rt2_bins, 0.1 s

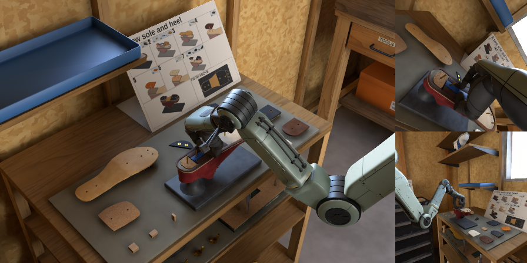R 619 94 930, -3 -20 -98, 97 -23 2, 4, tips 22 39 129, 25 70 131, 8 54 76, -13 51 67. Camera 99 874 1808, 43 -62 -66, -82 -58 1

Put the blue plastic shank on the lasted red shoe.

0 128 128 128 128 128 128 237 128 127 128 127 131 128 128 128 133 128 127 132
